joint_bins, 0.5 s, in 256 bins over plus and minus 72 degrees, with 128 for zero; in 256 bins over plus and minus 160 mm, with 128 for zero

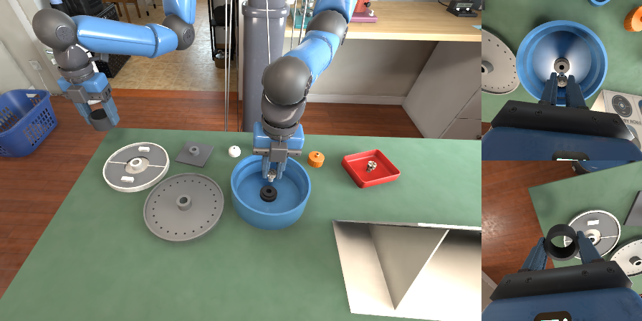R joints 35 8 104 0 -113 -35, 405 -441 119, 0 0 -100, 0 100 0, 58. L joints -23 27 75 0 -101 23, 554 14 104, 0 0 -100, 0 100 0, 20. Torso joints 764. Base. Camera 915 -42 524, -68 -3 -73, -5 100 1

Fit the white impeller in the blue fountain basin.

128 128 128 128 128 128 135 128 128 124 128 132 128 0 128 128 128 128
